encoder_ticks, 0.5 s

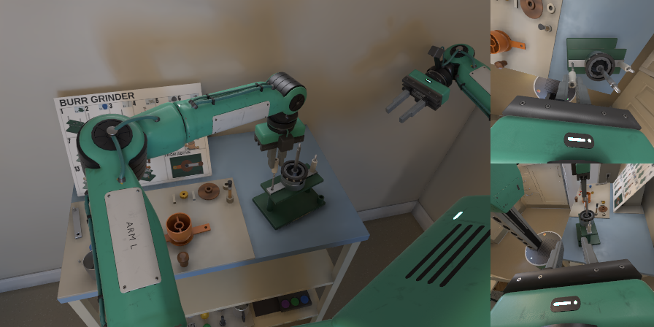R joints 92 47 -84 52 -31 107 -92, 665 -347 303, -31 82 -47, 93 36 1, 36. L joints 107 13 -101 83 107 -85 -103, 616 -11 222, 0 0 -100, 18 -98 0, 15. Torso joints 587. Base. Camera 26 197 841, 69 -15 -71, -18 -98 3
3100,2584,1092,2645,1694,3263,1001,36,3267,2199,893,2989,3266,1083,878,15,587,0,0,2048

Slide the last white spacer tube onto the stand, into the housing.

3100,2584,1092,2645,1694,3263,1001,36,3256,2200,890,2991,3256,1091,880,0,587,0,0,2048
